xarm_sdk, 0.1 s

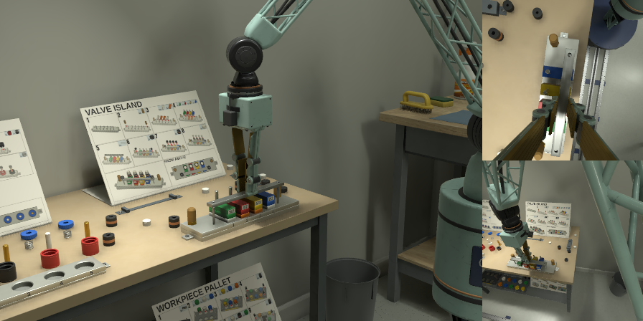R 274 -650 103, 0 1 -100, 59 81 1, 21. Base. Camera 1758 -305 621, -93 -23 -28, -23 97 -2
arm.set_servo_cartesian([273.9, -650.3, 102.8, 179.5, 0.0, 143.7])
arm.set_gripper_position(102)
base.move(0.0, 0.0, 0.0)

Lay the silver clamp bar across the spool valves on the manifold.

arm.set_servo_cartesian([273.9, -650.3, 97.8, 179.5, 0.1, 143.6])
arm.set_gripper_position(0)
base.move(0.1, 0.0, 0.0)
